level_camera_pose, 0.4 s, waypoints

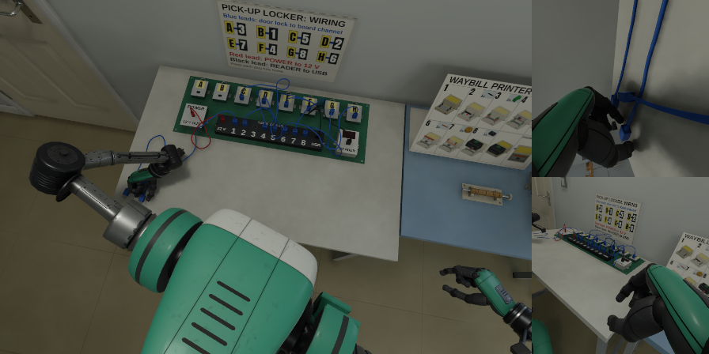R 472 839 -3, -54 83 16, -16 -29 94, 12, tips 15 28 124, 15 66 126, 6 44 74, -10 40 66, -21 39 60. L -439 1048 282, -22 70 -68, 95 0 -31, 17, tips 14 -24 124, 15 -69 125, 6 -43 74, -10 -40 66, -22 -39 59. Base. Camera 1061, 0 95 32, 100 0 0
R618710249446583516484471594012t500500500i500500500m500500500r500500500l500500500 L390762320478570432595500469017t500500500i500500500m500500500r500500500l500500500 B500500500

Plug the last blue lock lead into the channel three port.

Ri500500499r500501499 L390762320479571433595499469011t501496500i500504500 B500500499
